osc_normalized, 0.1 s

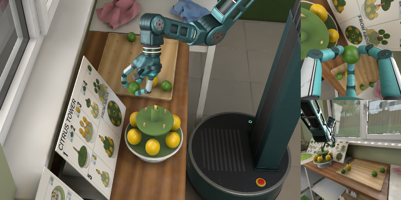R 540 290 227, 38 0 -93, 51 -84 21, 38, tips 0 -27 152, 24 14 152, -24 14 152. Base. Camera 504 1354 1320, -1 -68 -74, -100 -2 4

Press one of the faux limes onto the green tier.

[-0.020, 0.134, 0.024, -0.013, -0.014, 0.096, 0.69, 0.000, 0.000, 0.000, 0.000, 0.000, 0.000, 0.000, 0.000, 0.000, 0.000, 0.000, 0.000]
